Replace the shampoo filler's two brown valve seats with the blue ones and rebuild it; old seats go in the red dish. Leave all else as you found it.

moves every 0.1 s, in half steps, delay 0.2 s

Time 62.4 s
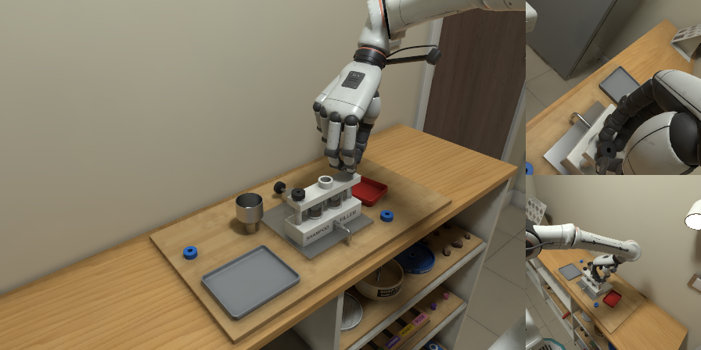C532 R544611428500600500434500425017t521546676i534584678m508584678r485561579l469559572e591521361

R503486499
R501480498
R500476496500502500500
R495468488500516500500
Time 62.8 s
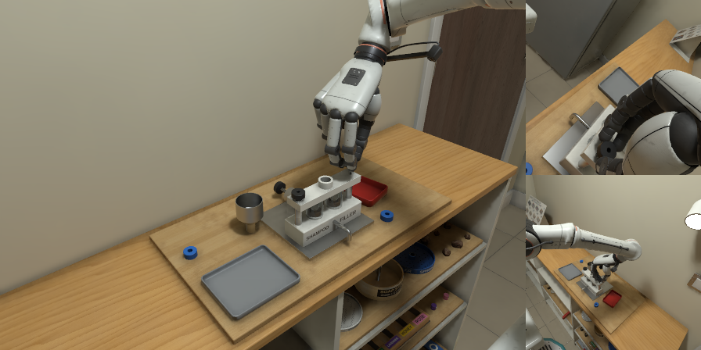C532 R544608429500600500434500425017t521546676i534584678m508584678r485561579l469559572e591521361

R484466478500534500500
R467472460500552500500t501513496m500492497
R451482448502566501500t501515495i499493498
R443494437502572501500t501517495m500491496
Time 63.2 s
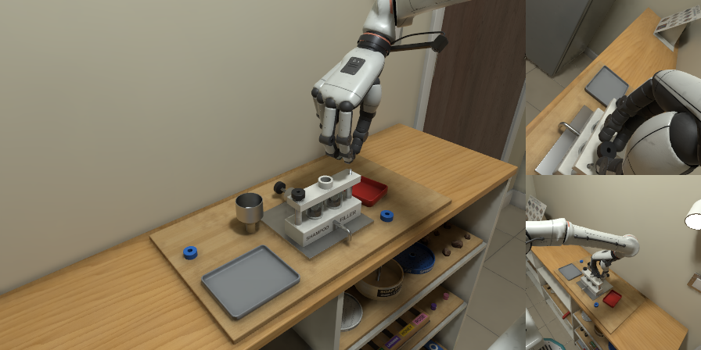C532 R540602424500600500418500443017t521546676i534584678m509584678r485561579l469559572e593516351

R440502433503576504500t501518495i499492498m500490496
R444508439503572504500t501517495
R448510444503566504500
R454512449503558504500
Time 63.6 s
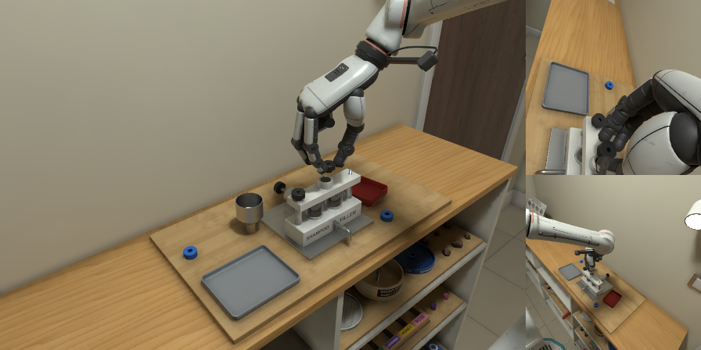C532 R527603411501600500400501494016t521546676i534584678m509584678r485561579l469559572e599509328

R465510459503546504500
R469512464504542502500
R470512467502540501500
R471510469502536501500
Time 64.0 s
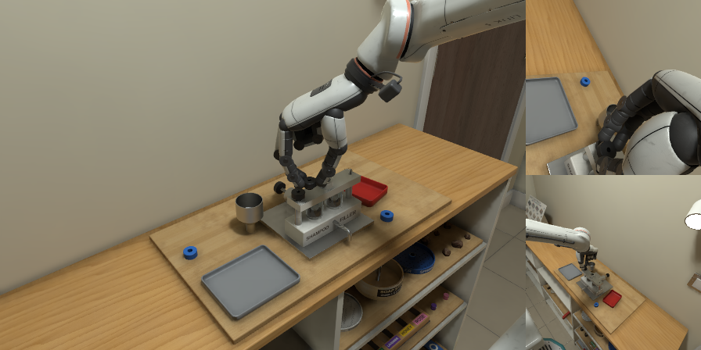C532 R517606401501600500407501536016t521546676i534584678m509584678r485561579l469559572e606509315

R477510475502530501500
R479510476502528501500
R479510476502528501500
R478510477502528501500
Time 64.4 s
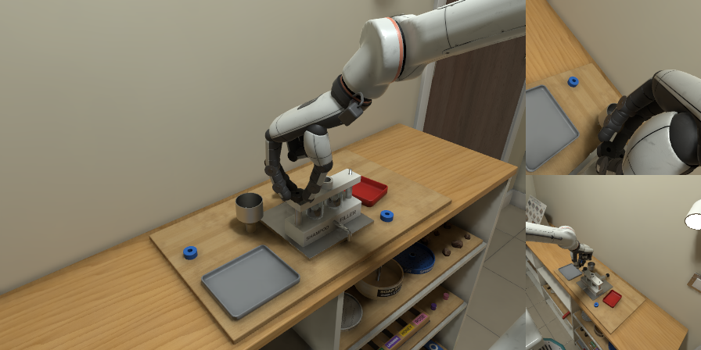C532 R512608396501600501418500557016t521546676i534584678m509584678r485561579l469559572e610509312

R480510478502528501500
R480510478500528500500
R480512478500528500500
R479512480500528500500
